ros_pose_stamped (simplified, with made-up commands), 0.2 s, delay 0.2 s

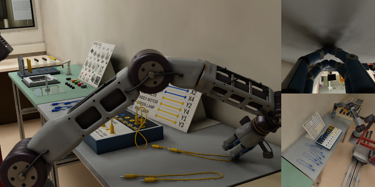R 940 -106 27, -11 69 -71, -99 -14 1, 0, tips 18 -5 147, 18 6 147, -18 7 147, -18 -5 147. Base. Camera 203 -1000 510, 42 88 -23, 90 -44 -6
pose: {position: {x: 0.9398, y: -0.1062, z: 0.0270}, orientation: {x: -0.697, y: 0.608, z: 0.289, w: 0.245}}
gripper: {position: 0.0000}
thumb: {thumb_x: 0.0180, thumb_y: -0.0053, thumb_z: 0.1465}
index: {index_x: 0.0184, index_y: 0.0058, index_z: 0.1467}
middle: {middle_x: -0.0184, middle_y: 0.0075, middle_z: 0.1465}
ring: {ring_x: -0.0184, ring_y: -0.0046, ring_z: 0.1466}
base: {forward: 0.0000, left: 0.0000, turn_left: 0.000}

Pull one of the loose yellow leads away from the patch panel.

pose: {position: {x: 0.9405, y: -0.1086, z: 0.0268}, orientation: {x: -0.697, y: 0.608, z: 0.289, w: 0.245}}
gripper: {position: 0.0003}
thumb: {thumb_x: 0.0181, thumb_y: -0.0005, thumb_z: 0.1444}
index: {index_x: 0.0184, index_y: -0.0014, index_z: 0.1435}
middle: {middle_x: -0.0184, middle_y: 0.0005, middle_z: 0.1436}
ring: {ring_x: -0.0184, ring_y: 0.0023, ring_z: 0.1435}
